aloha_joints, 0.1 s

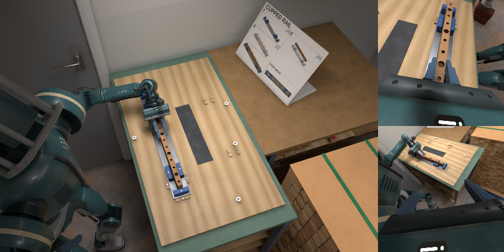R joints 19 67 38 136 -54 92 -3, 274 -239 380, 35 71 -61, 89 -45 0, 110. L joints -12 43 21 106 -86 86 -68, 374 328 66, 28 -73 -63, -93 -36 0, 21. Torso joints 460. Base. Camera 510 -458 1248, -2 58 -82, 100 3 0
[-0.202, 0.752, 0.371, 1.858, -1.500, 1.505, -1.184, 0.19, 0.330, 1.169, 0.660, 2.372, -0.939, 1.611, -0.049, 1.00, 0.460, 0.000, 0.000, 0.000]

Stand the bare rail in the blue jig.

[-0.204, 0.751, 0.370, 1.856, -1.502, 1.504, -1.186, 0.31, 0.330, 1.170, 0.660, 2.373, -0.938, 1.610, -0.049, 1.00, 0.459, 0.000, 0.000, 0.000]
